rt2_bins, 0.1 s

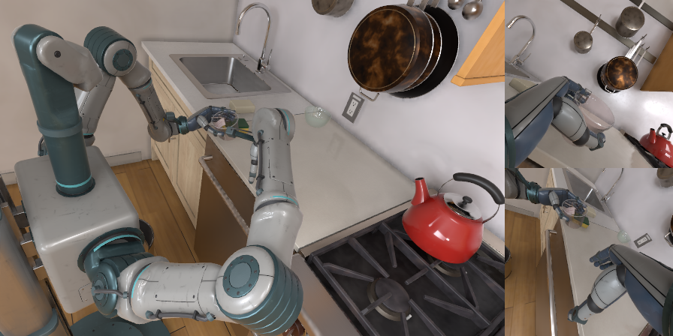R 470 -76 1041, 0 1 -100, 74 67 0, 93, tips 15 -10 122, 21 103 119, 4 105 123, -13 105 119, -28 101 98. L 546 173 1016, 53 -85 -3, -78 -47 -42, 75, tips 13 -3 122, 21 -97 121, 4 -90 123, -12 -89 120, -27 -90 104. Camera -6 -510 1539, 58 53 -62, 77 -61 19

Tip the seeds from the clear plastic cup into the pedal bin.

0 128 128 128 128 128 128 0 128 128 128 128 128 128 128 128 128 128 128 128 128 128 128 142 113 130 129 133 126 89 128 128 128 128 128 128 128 128 128 128 128 128 128 128 128
